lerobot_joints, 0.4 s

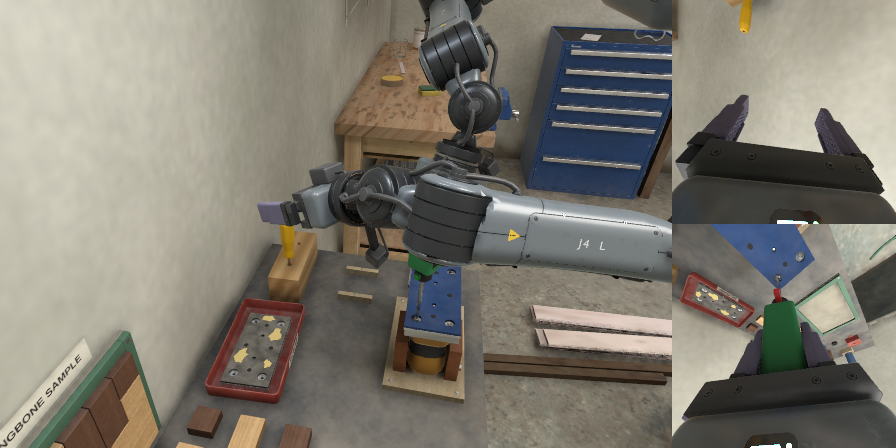R joints 60 -8 -95 86 -62 -42 113, 335 212 1149, 22 33 -92, -83 56 0, 46. L joints -4 20 9 104 -53 -17 24, 534 221 1212, 71 -57 -41, 62 78 0, 94. Torso joints 757. Base. Camera 372 806 1564, 14 -83 -55, -99 -17 0
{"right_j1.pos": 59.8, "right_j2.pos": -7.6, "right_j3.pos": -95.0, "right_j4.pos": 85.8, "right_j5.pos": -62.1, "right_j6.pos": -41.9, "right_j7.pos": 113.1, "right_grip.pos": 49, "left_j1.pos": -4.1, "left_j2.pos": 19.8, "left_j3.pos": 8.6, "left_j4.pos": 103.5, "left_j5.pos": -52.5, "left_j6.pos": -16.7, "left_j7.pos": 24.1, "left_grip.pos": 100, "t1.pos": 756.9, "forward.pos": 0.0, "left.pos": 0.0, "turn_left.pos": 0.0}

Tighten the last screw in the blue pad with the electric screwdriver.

{"right_j1.pos": 59.5, "right_j2.pos": -7.8, "right_j3.pos": -95.3, "right_j4.pos": 85.0, "right_j5.pos": -62.4, "right_j6.pos": -41.5, "right_j7.pos": 113.0, "right_grip.pos": 39, "left_j1.pos": -4.2, "left_j2.pos": 19.8, "left_j3.pos": 8.6, "left_j4.pos": 103.7, "left_j5.pos": -52.5, "left_j6.pos": -16.8, "left_j7.pos": 24.1, "left_grip.pos": 100, "t1.pos": 756.4, "forward.pos": 0.0, "left.pos": 0.1, "turn_left.pos": 0.0}
